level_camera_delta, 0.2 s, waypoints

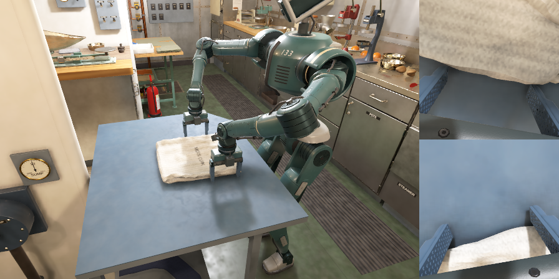R -68 650 1112, 1 100 0, 96 -1 28, 96. L 62 651 790, -1 100 0, 96 1 29, 96. Base. Camera 1490, 0 52 85, 100 0 0

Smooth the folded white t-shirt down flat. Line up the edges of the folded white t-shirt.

R500501490500500501500 L499500508500500501500 B500500500
